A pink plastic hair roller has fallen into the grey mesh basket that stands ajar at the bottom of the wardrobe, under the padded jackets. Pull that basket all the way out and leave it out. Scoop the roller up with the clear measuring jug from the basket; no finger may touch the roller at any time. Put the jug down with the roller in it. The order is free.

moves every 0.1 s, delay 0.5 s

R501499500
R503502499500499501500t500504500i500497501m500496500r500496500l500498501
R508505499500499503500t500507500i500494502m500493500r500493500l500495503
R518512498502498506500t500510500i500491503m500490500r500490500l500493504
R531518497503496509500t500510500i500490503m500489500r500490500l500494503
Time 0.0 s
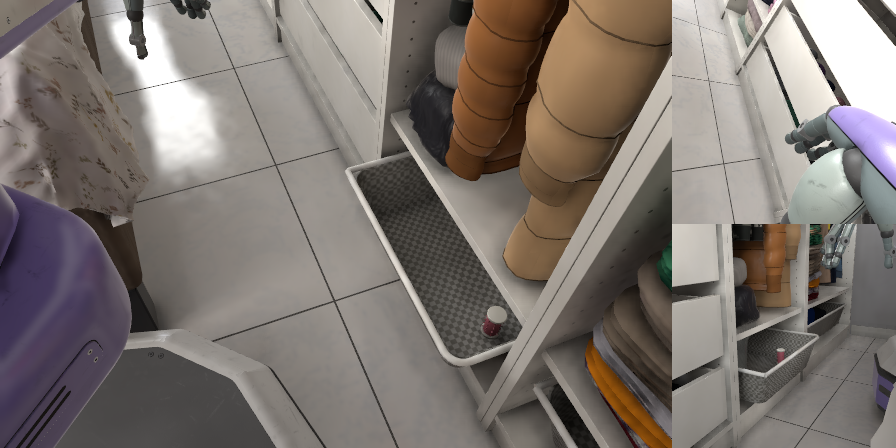C552 R438621440500600500541500591093t515490622i521603619m504605623r487605619l472601598e431563389

R541525493505496511500t500511500i500489502m500489500r500490500l501493503
R546529490506497510500t500511500i500489501m500489500r500489500l501492503
R547531486507499506500t500510500i500489501m500489500r500489500l501491503
R546531484507501502500t500507500i500490500m500489500r500489500l500490503
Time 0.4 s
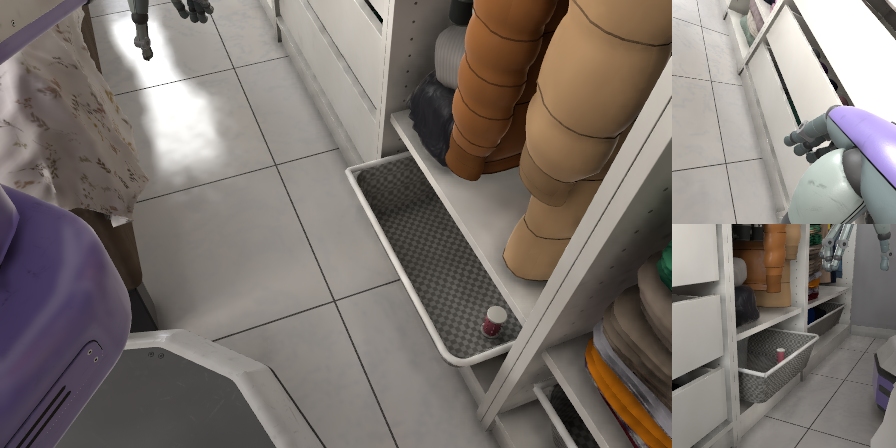C552 R440622439498600500540501592089t515495622i521599620m504600623r488600620l472598600e433564388

R545531480506503497500t500506500i500495500m500495500r500495500l500490502
R544531478505505494500t500505500m500495500r500496500l500497501
R542529476504506491500t500506500i500497500m500496500r500496500l500497501
R542529473504507489500t500501500i500495500
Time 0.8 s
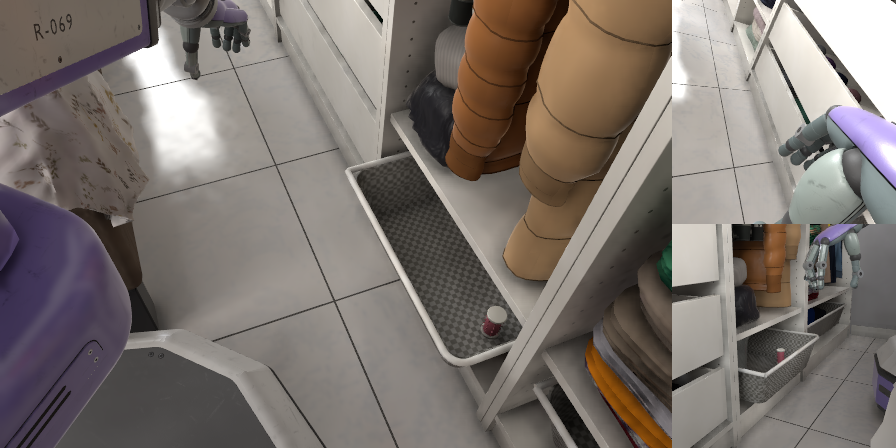C552 R456632437484599506535500593062t515509622i521585623m504586623r488586620l472589604e450572385

R540526471504507488500t501516496i499486498m500493498
R540525468503508487500t500498500i500499500m500499500l500499500
R539523466503509487500t500499500m500501500
R537521464502511487500
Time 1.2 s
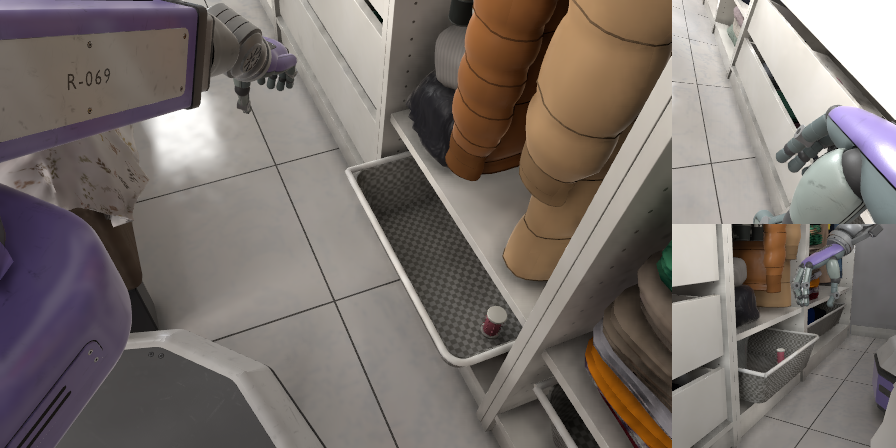C552 R473645429488598515540491591047t515516622i521578623m504577623r488578620l472580607e463585376

R534517465501513488500
R528513469499515490500
R523509473497517493500
R519505477494518495500
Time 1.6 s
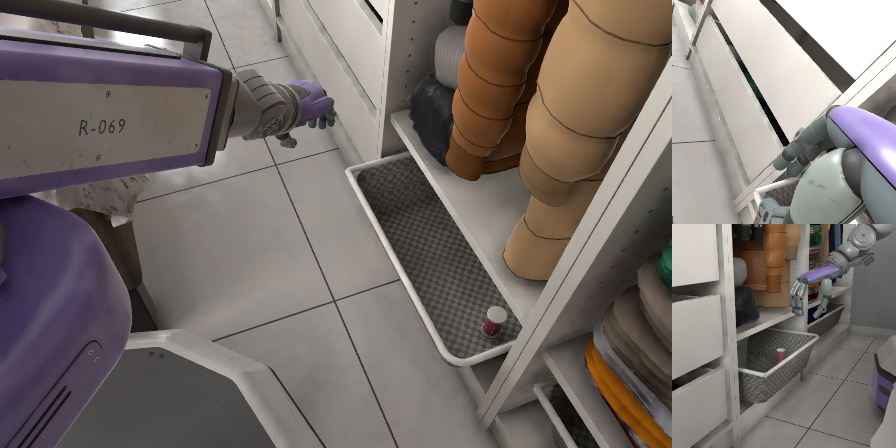C552 R490655419505598520547480586034t515523621i521571623m504573622r488575620l472578607e468595366

R516501481492518498500
R513498486490517500500
R512496489489516502500
R511495491488515504500
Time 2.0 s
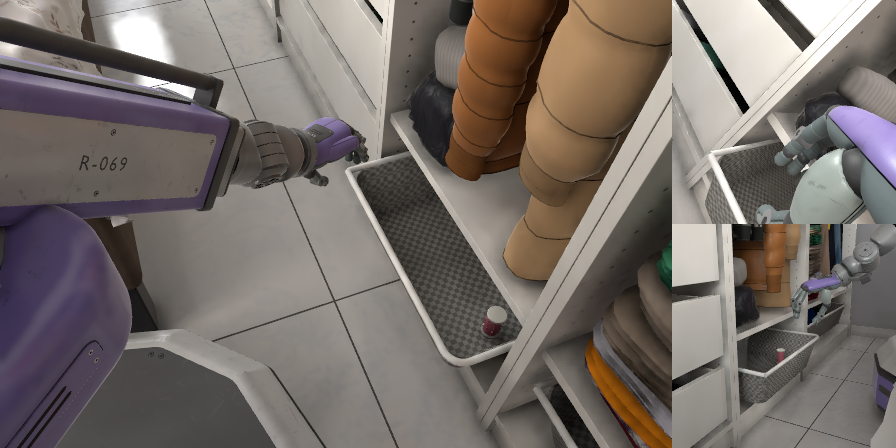C552 R503661406523595519558471576040t515520622i521575623m504575623r488575620l472578607e469603358

R511494492487515506500
R511493493487514507500
R512493494487513508500
R512493495487512509500
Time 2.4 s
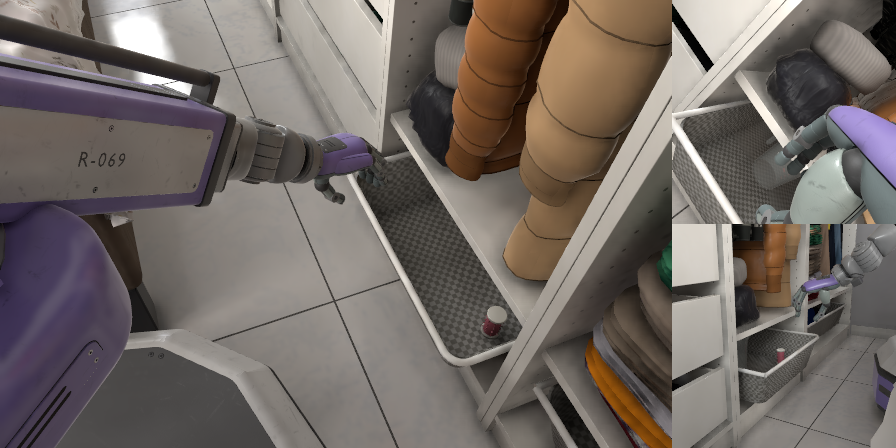C552 R509662398527596502574477563040t515520622i521575623m504575623r488575620l472578607e468603359

R513493495487511510500
R513492495488511511500
R513492495488511511500
R513493495488510512500
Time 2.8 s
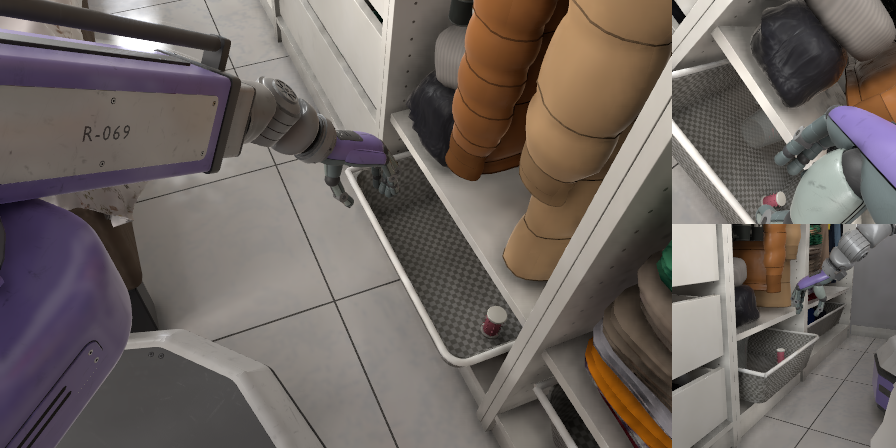C552 R514660393518597481587493549040t515520622i521575623m504575623r488575620l472578607e472598367

R512494496489508511500
R509495497493506508500
R505496498495504505500
hold
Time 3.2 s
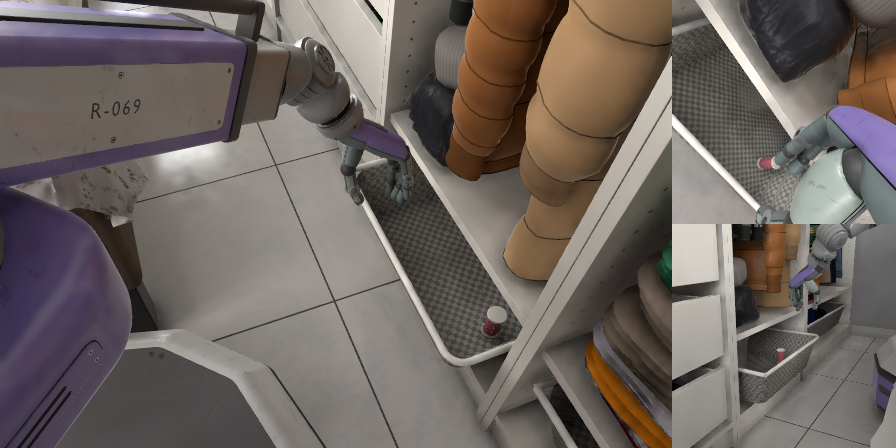C552 R518657390500593464593513534040t515520622i521575623m504575623r488575620l472578607e481593376

hold
R500499500
hold
hold
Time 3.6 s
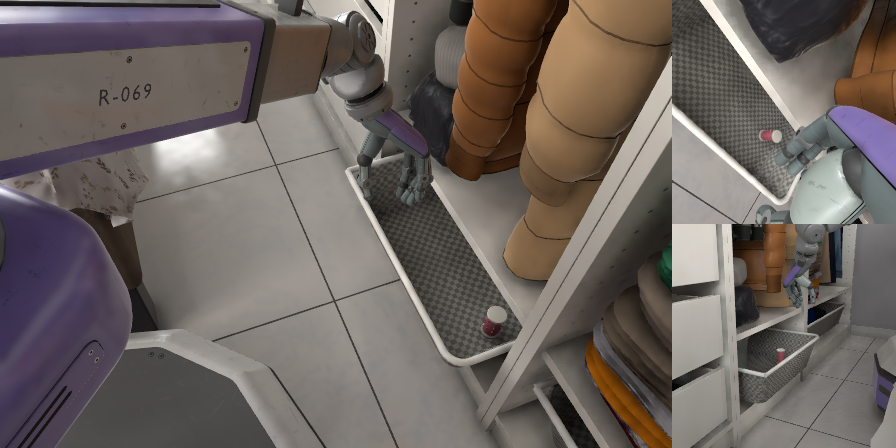C552 R521655389483587453593530522040t515520622i521575623m504575623r488575620l472578607e492590384

R500502500
R500508500e501509499
R500516500e501517499
R500524499e501524499
R500528499e501528500
R500529500e501529500
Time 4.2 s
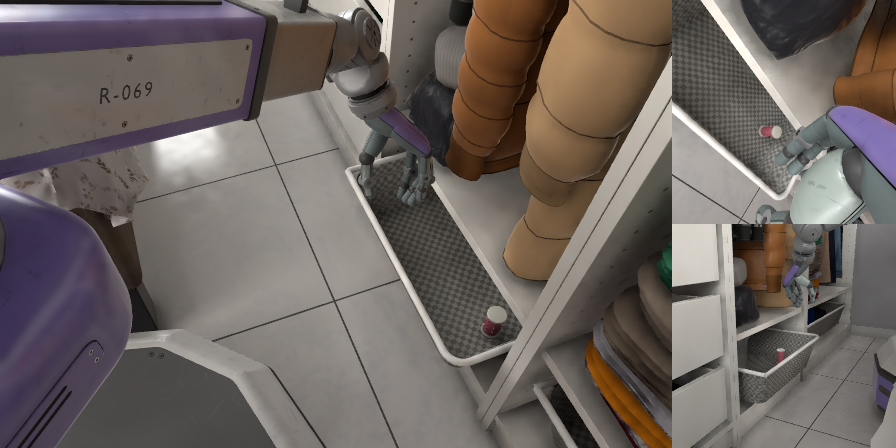C552 R522655388482586452593531520040t515520622i521575623m504575623r488575620l472578607e493590385

R500527500e501527500
R500526500e501526500
R500525499e501525499
R500523500e501523500
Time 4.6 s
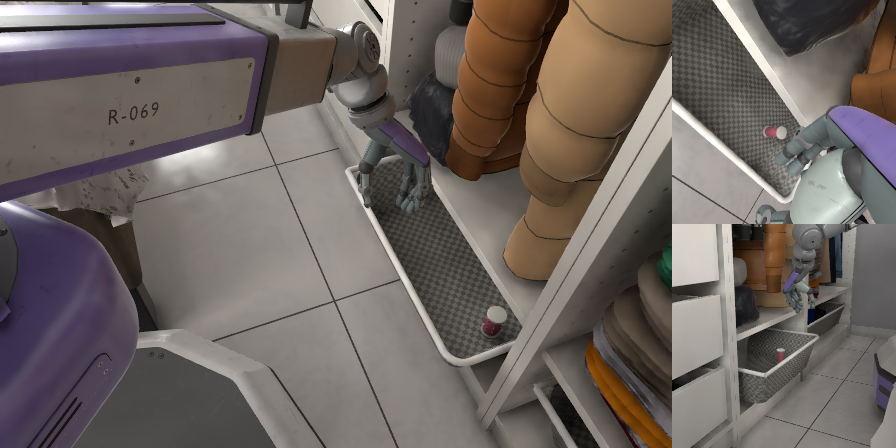C552 R522661388482586452593531521040t515520622i521575623m504575623r488575620l472578607e493596385

R500521500e501521500
R500520500e501520500
R500518500e501519499
R500517500e500518500
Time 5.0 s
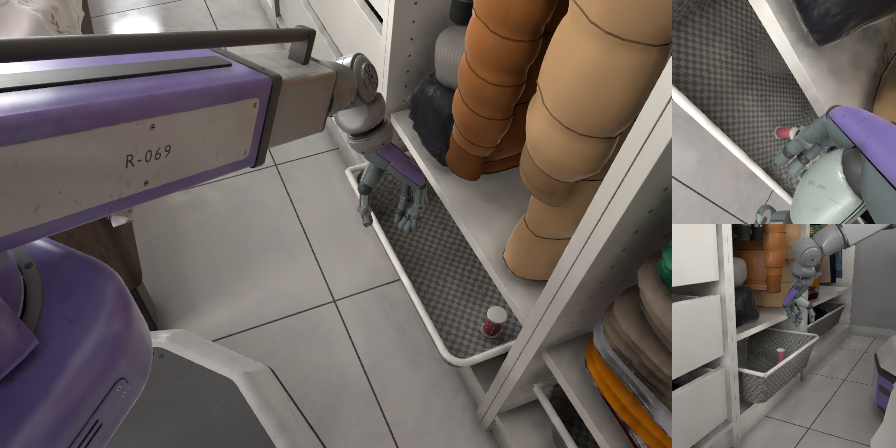C552 R522672388482586452593531521040t515520622i521575623m504575623r488575620l472578607e493607385

R500513500e501514500
R500508499
hold
hold
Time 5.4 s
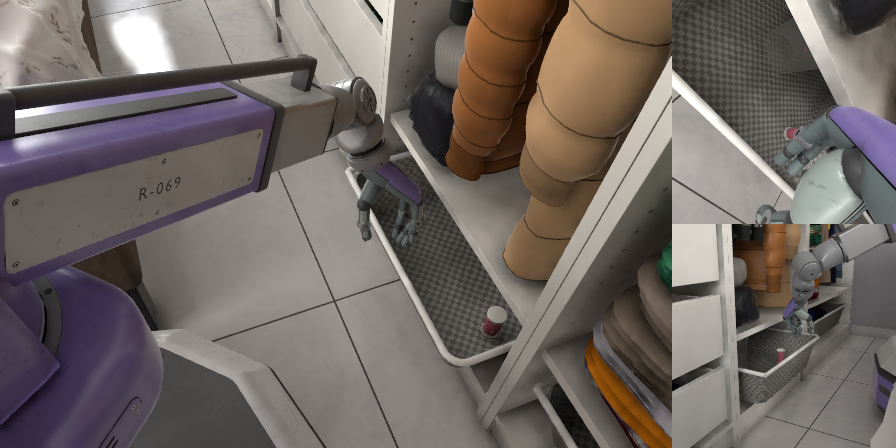C552 R522681388482586452593531521040t515520622i521575623m504575623r488575620l472578607e493616385

hold
hold
R503503501
R506506502
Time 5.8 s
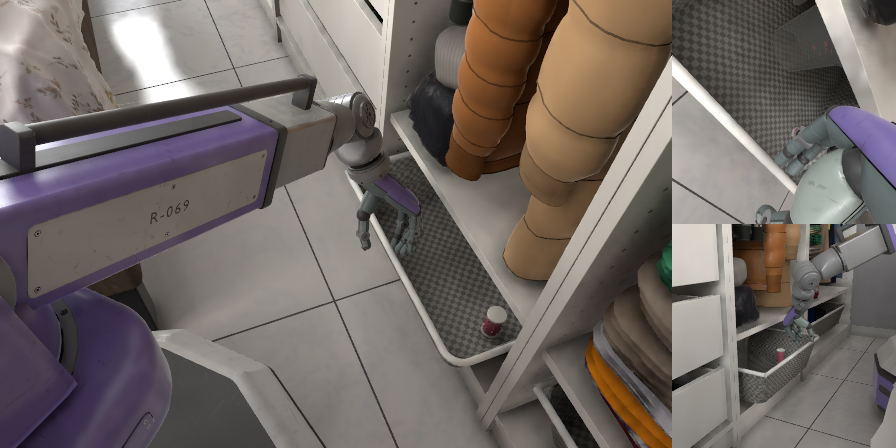C552 R522687388482586452593531521040t515520622i521575623m504575623r488575620l472578607e493622385

R512513504
R515519505500500501500
R513525504
R507526502
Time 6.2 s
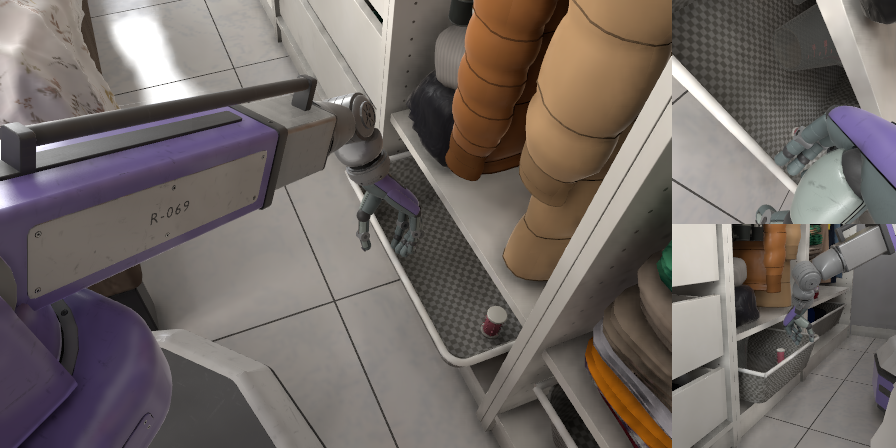C552 R522687388482586452593531521040t515520622i521575623m504575623r488575620l472578607e493622385

R498524499
R490519496
R483511493
R478504491
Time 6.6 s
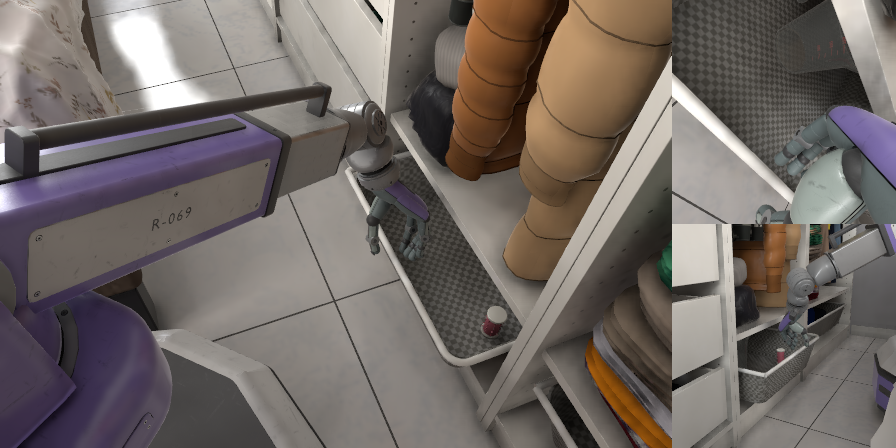C552 R526693390481586452593532520040t515520622i521575623m504575623r488575620l472578607e497626387

R470502488i500495500
R464503485500501501500i500491500m500494500
R460503483i500490500m500493500r500498499
R457503482i500488499m501492499r500497499
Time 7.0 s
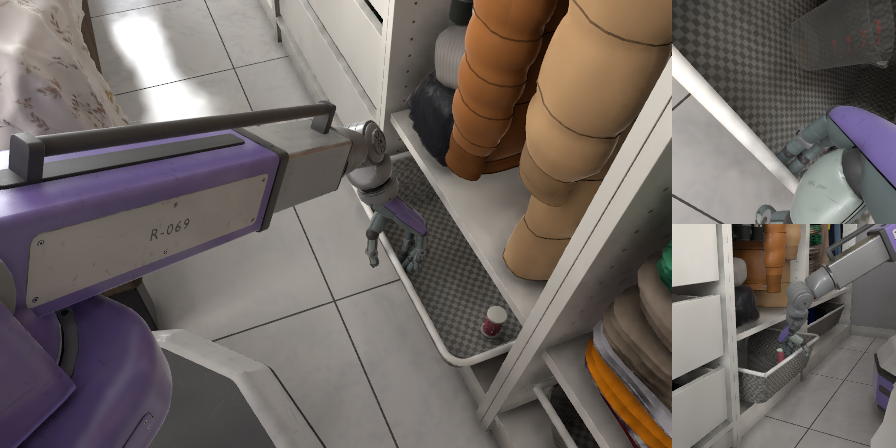C552 R525701389481586452593532521042t515520622i521578623m504576623r488575620l472578607e498635387

R456503482i500487499m501491499
R456503482i500486499m501490499
R456502482i500486499r500498500
R457502483i500486499m501491499
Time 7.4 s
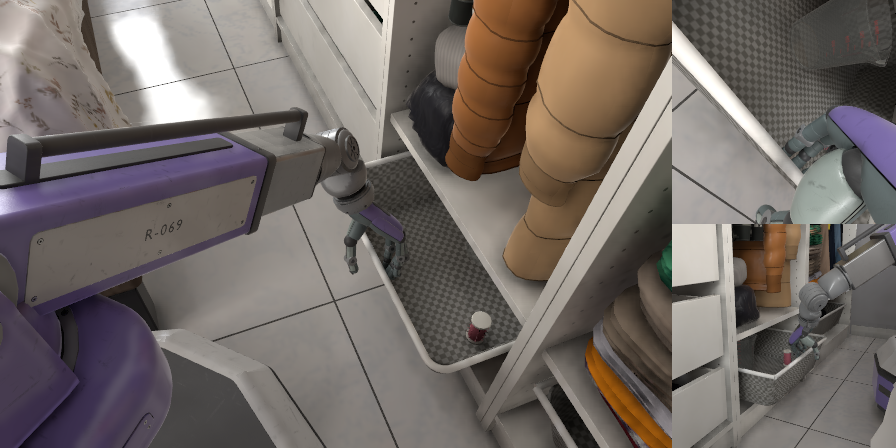C552 R515701386483586453593530521046t515520622i521582623m503580623r487577620l472578607e489634384

R458502483i501486499m501491499r500500501
R461502484i501486499m500491499r500501500
R467502487i500485498
R474502490m500492498
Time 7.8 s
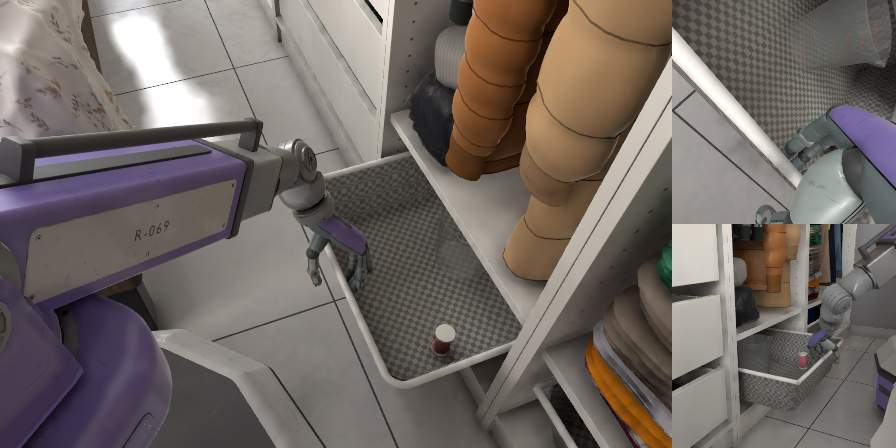C552 R500701380483586453593530521044t515520622i521579623m504578623r487575619l472578607e476634377

R480502492
R483501493i500487498
R485501494
R487501495m501494499
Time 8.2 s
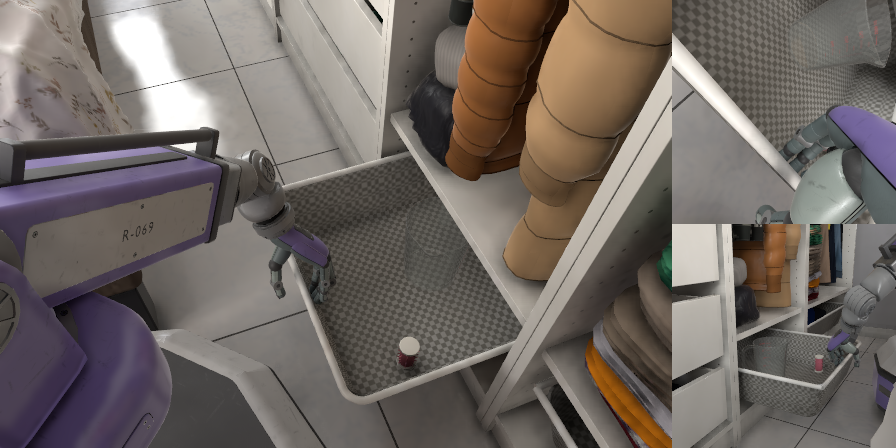C552 R485701374483586453593530521041t515520622i521577623m504575623r487575620l472578607e463633371

R491501497
R494501498i500487499m501495499
hold
hold
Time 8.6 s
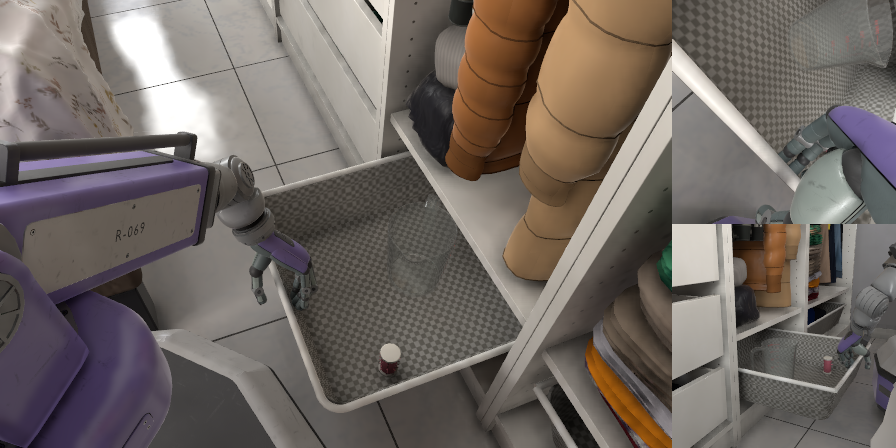C552 R478701372483586453593530521040t515520622i521575623m504574623r487576619l472578607e457632369

hold
R501498501498500501500m500495499
R505493503495500500500m500496499
R506483504490500497500i500488498
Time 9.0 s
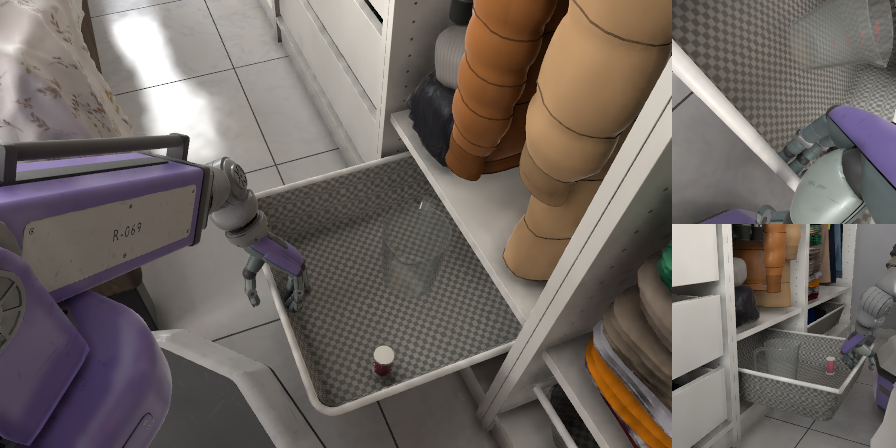C552 R476701371482586452593530520040t515520622i521575623m504574623r487576619l472578607e455632368

R508474505487501495500t500501500i500493499r500499500l500498500
R516471512490502492500t500502500i500504500m500502501r500498500
R526473520496504490500i500509501m500503501l501497501
R536476527503506487500l501497501
R542478531507506486500l500499500
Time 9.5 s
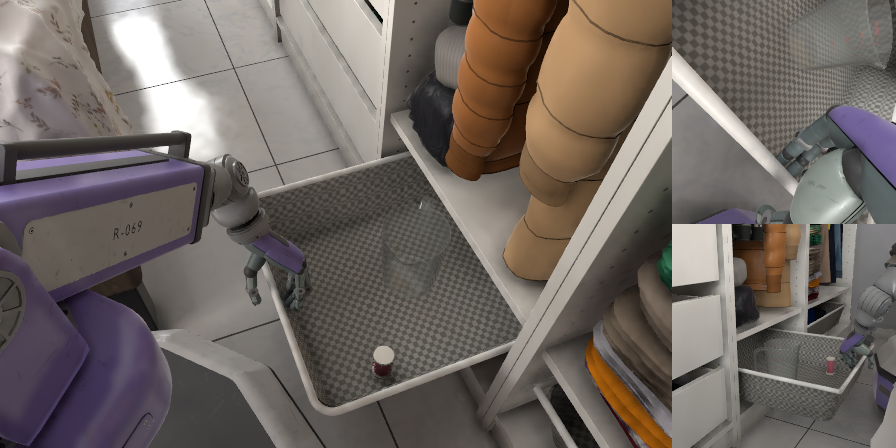C552 R477700372482585450593531520036t515520622i521571623m504571622r487576619l472578607e456632369

R544480532509506486500l500501500
R545480533510506486500i500501500
R545481533510506486500l500501500
R545481533510506486500
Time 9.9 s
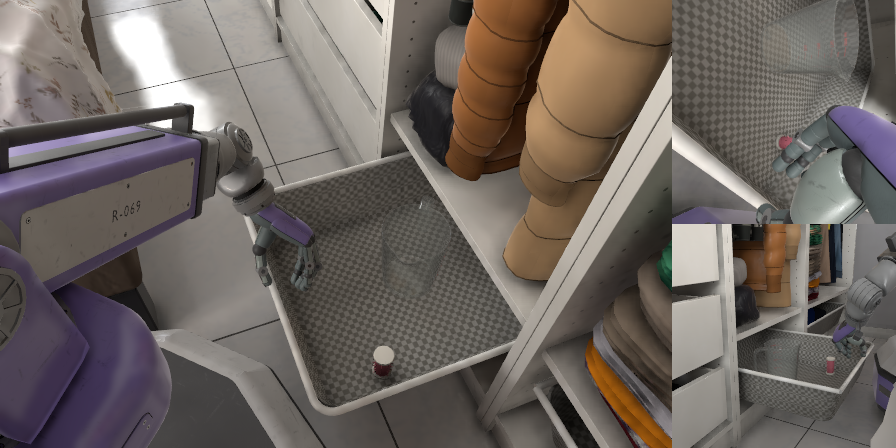C552 R483690376489580441596524513034t515521622i521569622m504572623r487574619l472575607e457627379

R542482531509506486500
R538483528509505487500
R528487521507504490500
R518492513504502494500
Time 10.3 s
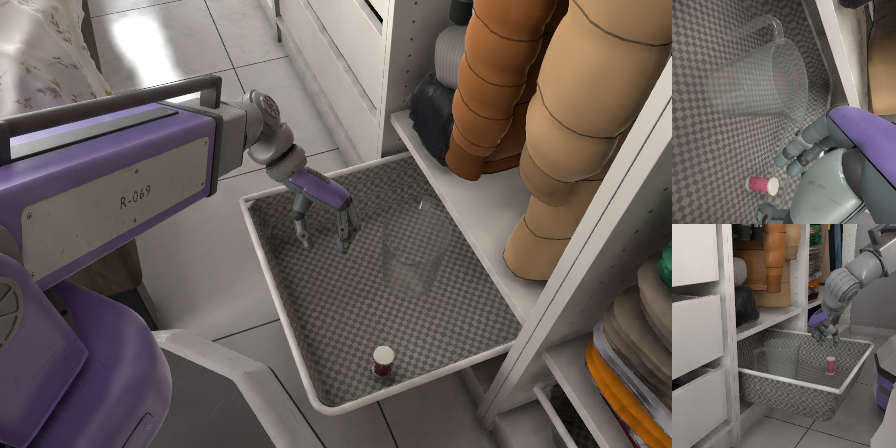C552 R500682388499587450600505506036t515522622i521573623m504573623r487574619l473575608e466623388

R509496506502501497500
hold
hold
hold
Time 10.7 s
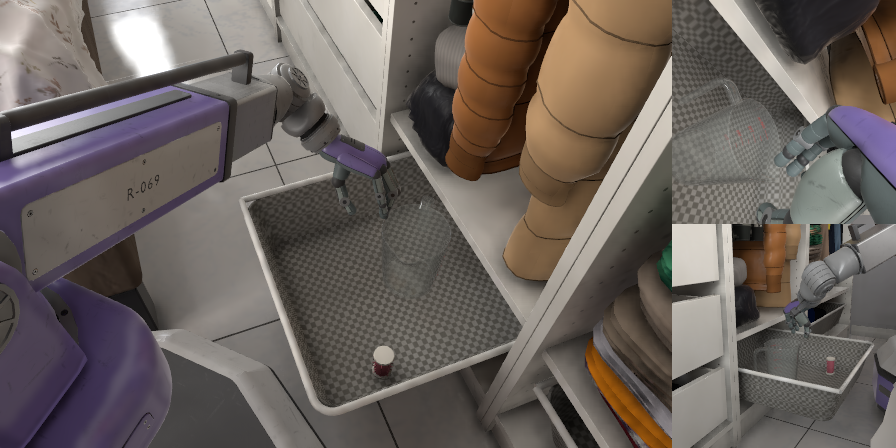C552 R517676401511591460599487497036t515522622i521573623m504573623r487574619l473575608e475621397

R500502499e499503499
R500509499e500510499
R500517500e500518500
R500523500e500524500
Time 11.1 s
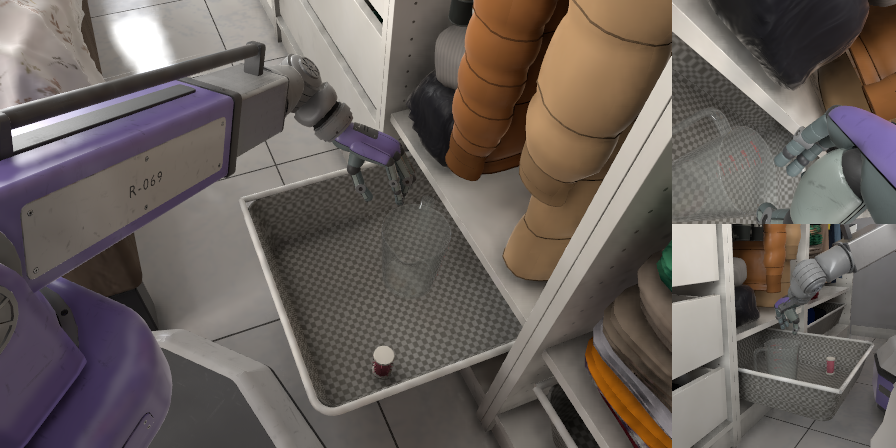C552 R522674404515592464598482494036t515522622i521573623m504573623r487574619l473575608e478621400

R500521500e500523500
R500516499
R500507500
hold
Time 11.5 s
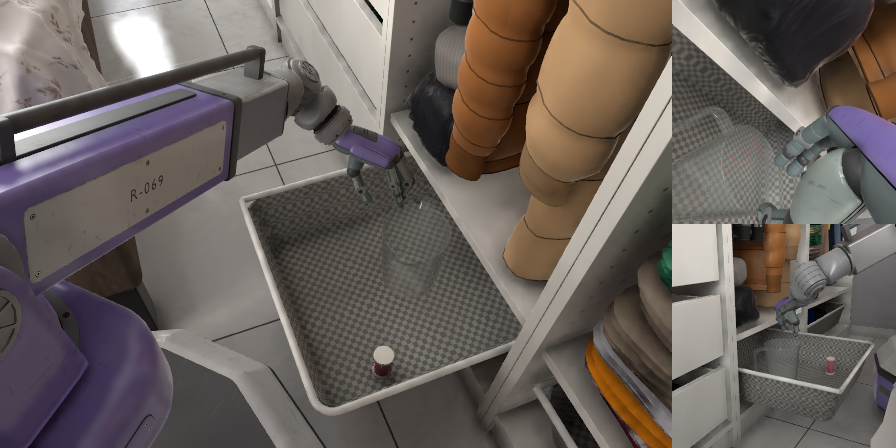C552 R522676404515592464598482495036t515522622i521573623m504573623r487574619l473575608e478622400

hold
hold
R501505498
R502511497500500499500
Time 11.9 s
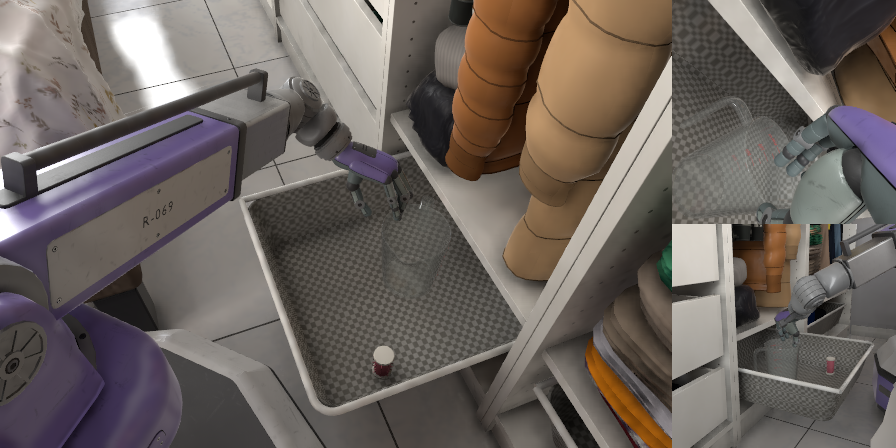C552 R522684404515592464598482495036t515522622i521573623m504573623r487574619l473575608e478631400

R502517497
R502518497t500502500m500498500r500499500l500499500
R502518497t500505500i500496500m500495500r500495500l500495500
R502517496
R501515497t500504500i500496500m500495500r500496500l500494500
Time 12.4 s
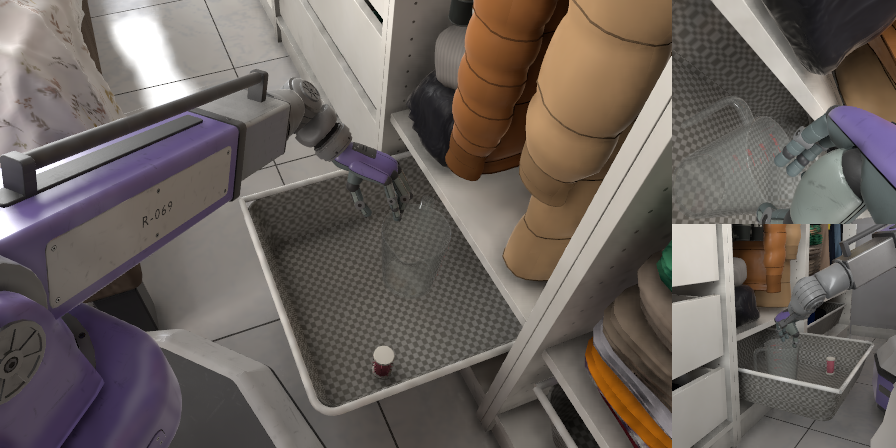C552 R522684404515592464598482495036t515522622i521573623m504573623r487574619l473575608e478631400

R501512497t500504500i500496500m500495500r500496500l500494500
R500507498i500496500m500495500r500496500l500495500
R500503499t499504500i500496500m500495500r500496500l500495500
R500500500t499504500i500496500m500495500r500496500l500496500
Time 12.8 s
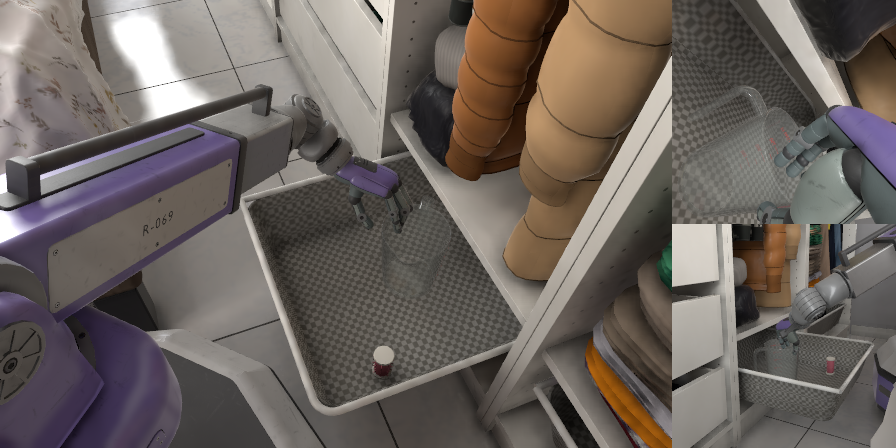C552 R523692403516592464598481495033t515524622i521572623m504571623r487572619l473573608e478638399

Rt500504500i500496500m500495500r500496500l500496500
Rt500504500i500495499m500495500r500496500l500496500
Rt500504500i500495499m500495500r500496500l500496500
Rt500504500m500495500r500496500l500496500
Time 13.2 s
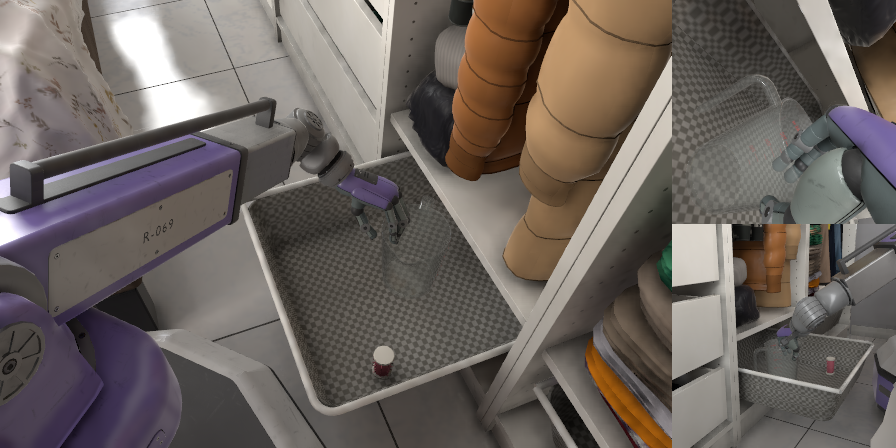C552 R523697402516592464598481495022t516529622i521567623m504564623r487566619l472566608e479642398

Rt500504500i500499500m500495500r500496500l500501500
Rt500504500m500496500r500495500
Rt500504500r500495500
Rt500502499m500499499r500495500l500498500
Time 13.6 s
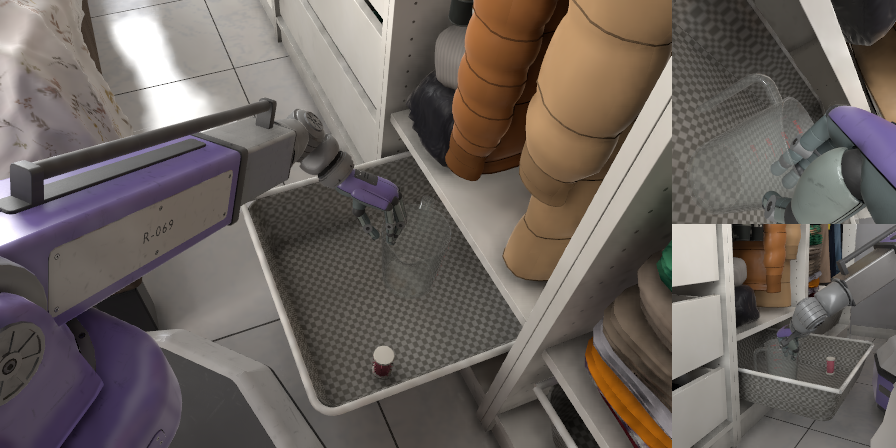C552 R523697402516592464598481495012t515533622i521562623m504558623r487562619l472561608e479642398

Rt501508496i500496499m500498498r500499500
Rt502513494i500493498m500496498r500498499l500497500
R500499499500499500500t502515494i499493498
R501499498500497500500r501497499
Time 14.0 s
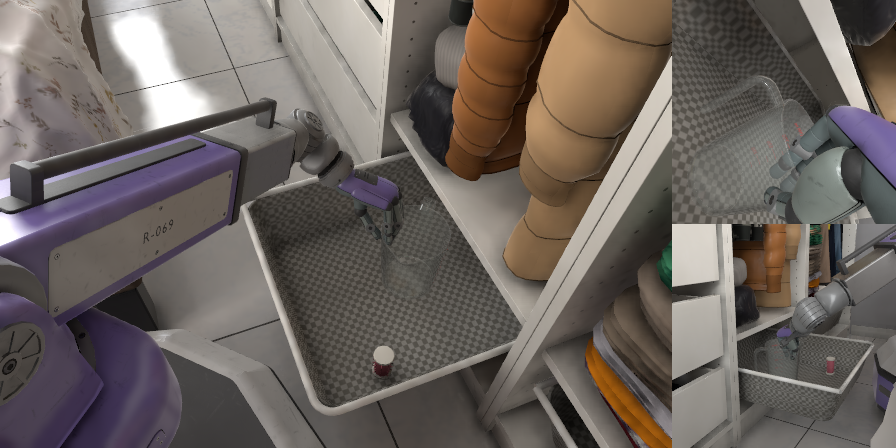C552 R523697402516592464598481495004t515537622i521559622m504553623r487556619l472560608e479642398

R503499494500493500500i500497499l500499500
R504499490500488500500t501513495m500496498
R505498486500483500500l500499500
R506499484500481500500r500497499
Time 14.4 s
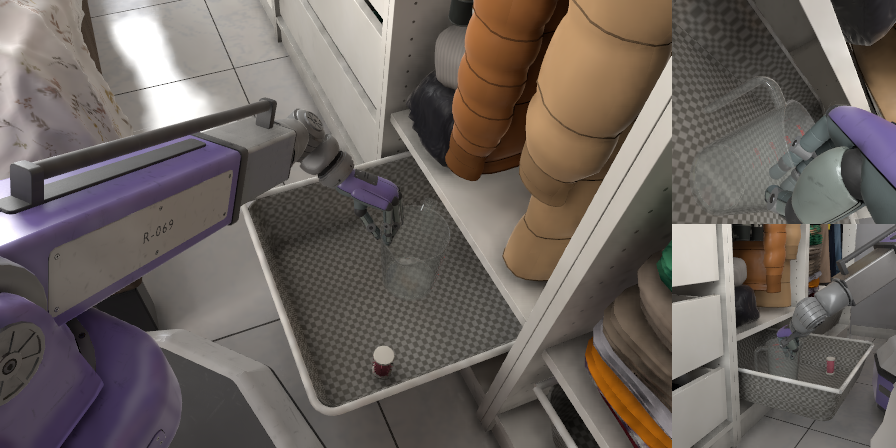C552 R523697402516592464598481495001t515539621i521557622m504552622r487555620l472558608e479642398

R508498483500480499500
R509498483500479499500
R509499483501479499500
R509499483501480500500
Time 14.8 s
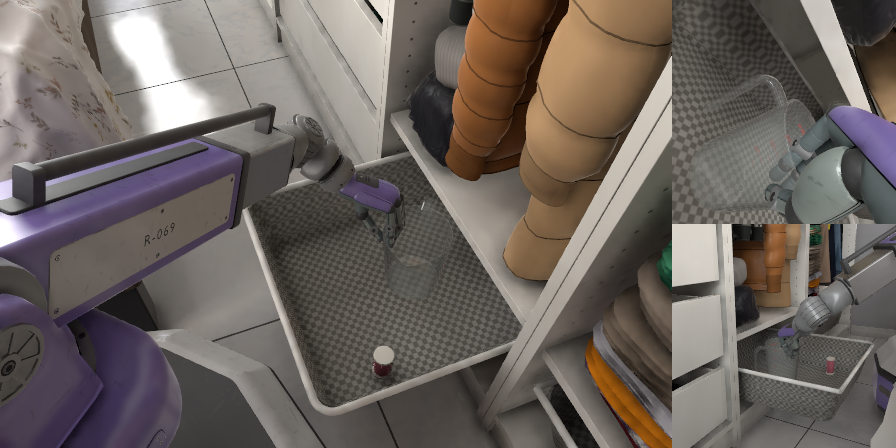C552 R524697400519592465598481503000t516539621i521556621m504552623r488554620l472557608e478642394

R510499482500480500500
R511499482500480500500
R511499482501479499500
R512499482501479499500
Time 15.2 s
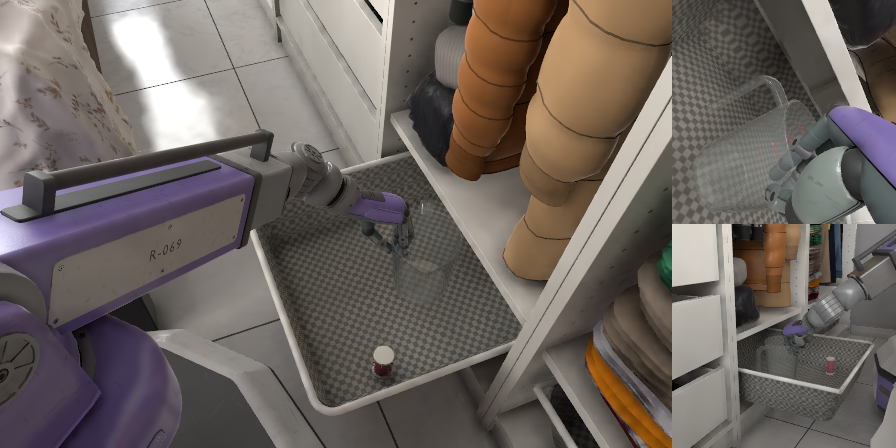C552 R528697394527592471594482530000t516539621i521556621m504552623r487554620l472557607e478641379

R512499483500480500500t500512495r501496499l500499500
R512499483500480500500
R512499482500480500500
R512499481500479500500
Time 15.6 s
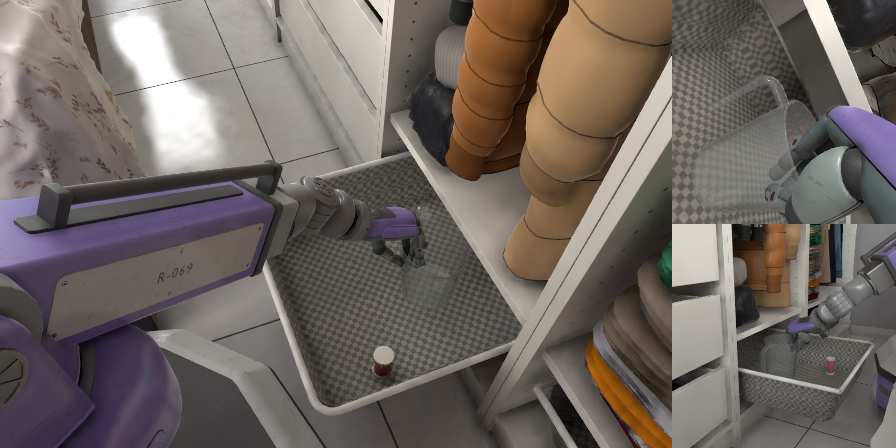C552 R532697387534592480582482554000t516540621i521556621m504552623r487554620l472556607e482639363

R513498482501480500500
R513498482501480500500
R513498482501479499500
R511499481500479500500
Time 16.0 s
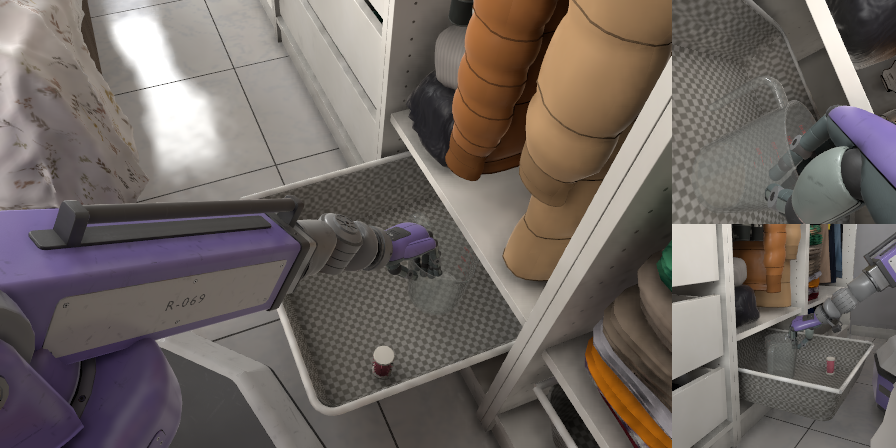C552 R537697381538592490563482575000t516539621i521556621m504552623r488553620l472556607e488639349

R510499480500480500500
R509500480500480500500
R509500479500480500500t499512495m501496498r500496498l500499500
R508499479500480500500
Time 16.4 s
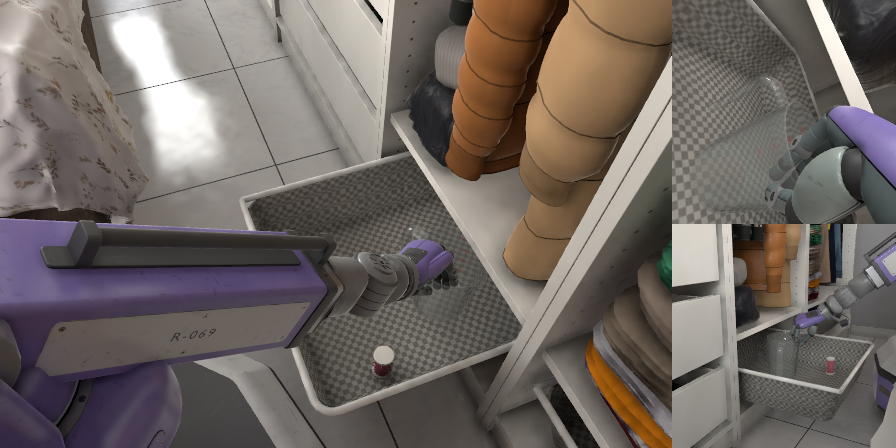C552 R541697374539592502540481590000t516539621i521556621m504552623r488553620l472556607e497639336

R507499479500480501500
R506500481500482501500
R505500485500485500500
R503500489501490500500
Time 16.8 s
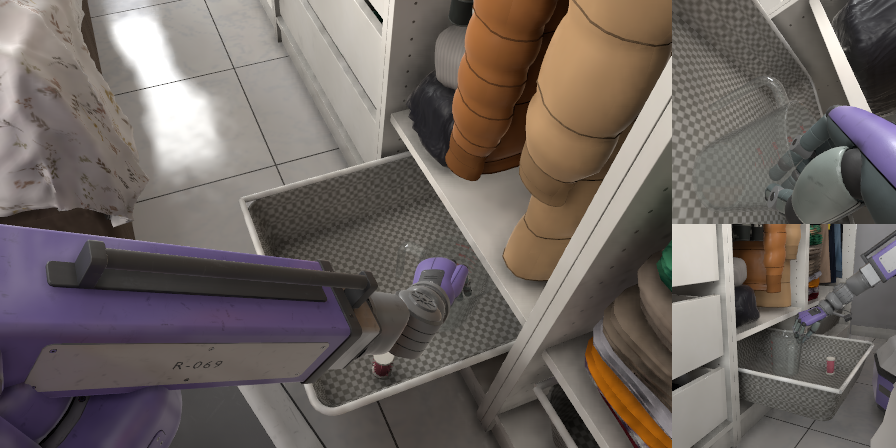C552 R545697367538592513513481597000t516539621i521556621m504551623r488553620l472556607e508639325

R501500494501494500500
hold
R500499500
hold
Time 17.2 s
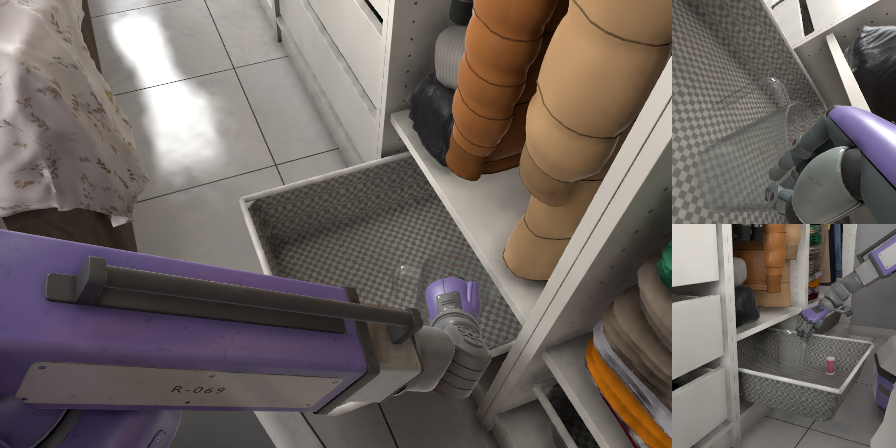C552 R548697359533592522486482597000t516539621i521556621m504551622r488553619l472555607e519640316

hold
R500499500
hold
R500498500
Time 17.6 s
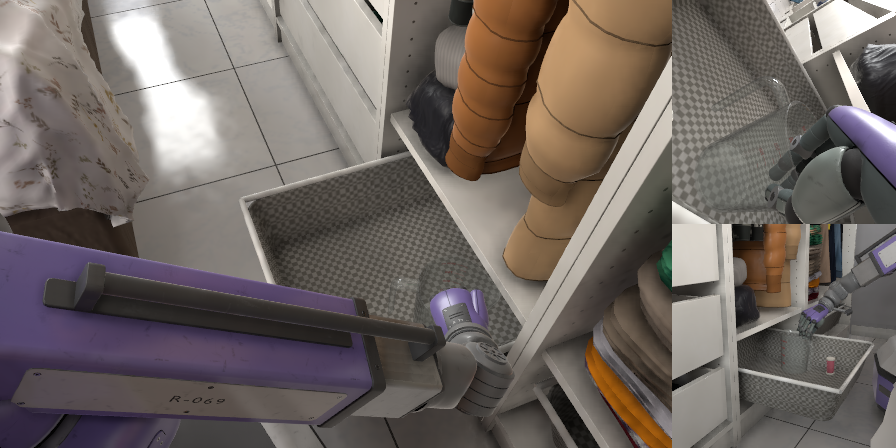C552 R549697356531592526476481595000t516539621i521556621m504551622r488553619l472555607e523641313

Rt498512495l501499500
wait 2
Rt499506498i500499500m500498500r500498499
Rt501500500i500499500m500501500r500501500l499500500
Rt500499500i500500499l500501500
Ri500500499r500501500l500502500
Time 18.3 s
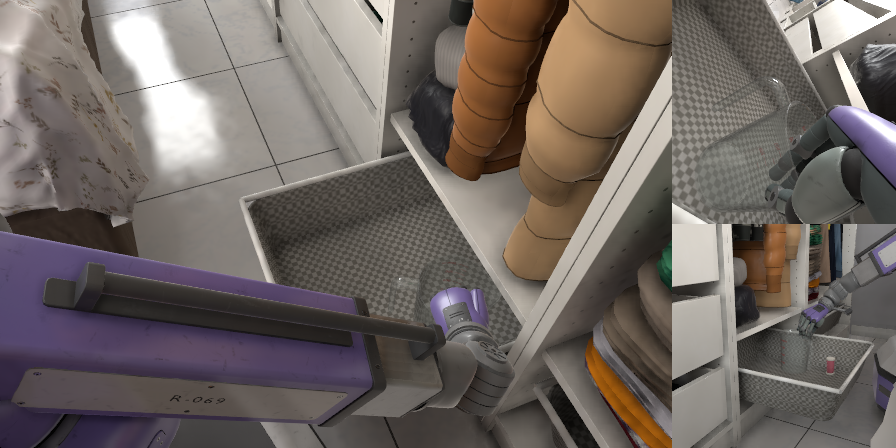C552 R549697356531592526476481595000t515539621i521556621m504551622r488552619l473555607e523641313

Rt500501499i500501500m500501500
Rt500500499i500502501m500502500r500501500l500502500
Rt500496499i500506501m500505500r500505500l500505500
Rt499490500i500512501m500512500r500512500l499513501
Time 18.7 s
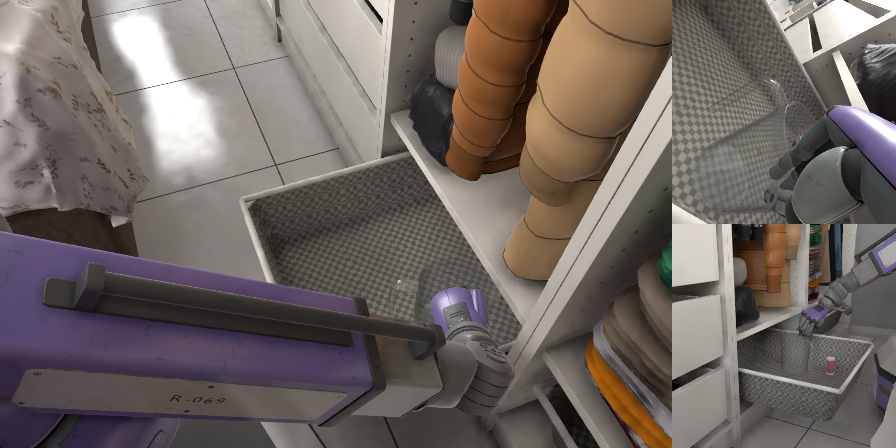C552 R549697356531592526476481595003t516537622i521557622m504552623r487554619l472555607e523641313

Rt499488500i500515501m500515500r500514500l500511500
Rt500492501r500511500l501507500
Rm500506500l500506500
Ri500501500l500504500
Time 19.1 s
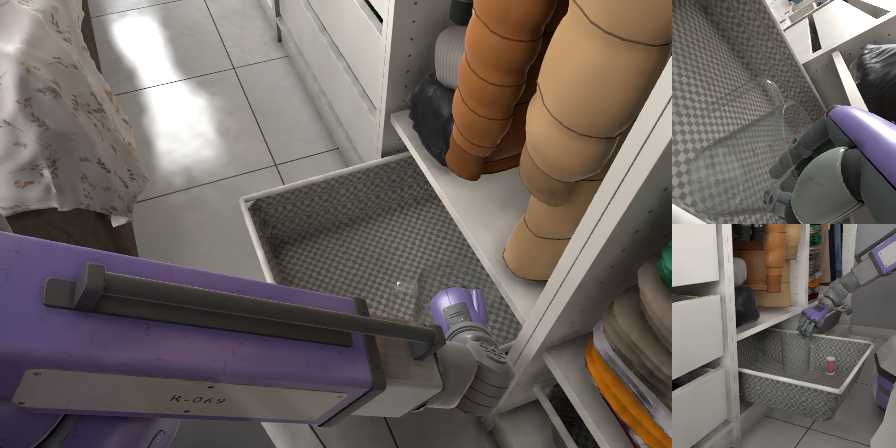C552 R549696356531592526476481595005t516536621i521559622m504554623r487555620l473557607e523641313

R499496501i500499500
R498488501i500498500
R496477501i500498500
R494467500i500497500
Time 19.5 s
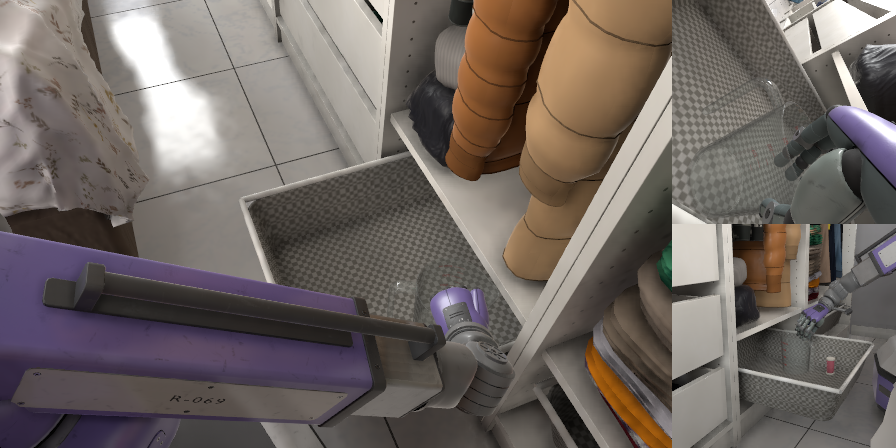C552 R549696356531592526476481595031t515525622i521574623m504569623r487570620l473569608e523641313

R488467509
R481478527501501501500
R475490543502501501500
R474496550503502501500
